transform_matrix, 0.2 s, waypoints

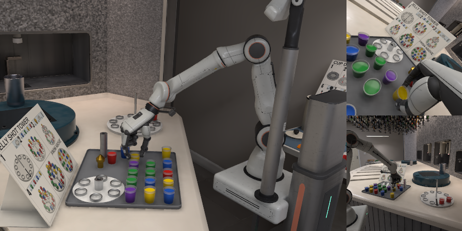R 435 408 52, 0 0 -100, 26 96 0, 19, tips 21 38 176, 21 94 178, 9 61 98, -14 57 88, -30 57 79. Camera -687 1247 719, 69 -64 -33, -66 -74 6
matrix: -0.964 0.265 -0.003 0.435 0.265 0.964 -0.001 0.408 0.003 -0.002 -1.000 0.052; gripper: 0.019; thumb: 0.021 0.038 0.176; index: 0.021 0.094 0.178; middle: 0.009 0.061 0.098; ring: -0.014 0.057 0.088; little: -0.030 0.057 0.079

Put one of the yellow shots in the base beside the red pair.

matrix: -0.964 0.266 -0.004 0.435 0.266 0.964 0.000 0.407 0.004 -0.001 -1.000 0.061; gripper: 0.004; thumb: 0.022 0.050 0.174; index: 0.023 0.082 0.175; middle: 0.009 0.061 0.094; ring: -0.014 0.058 0.084; little: -0.030 0.058 0.076
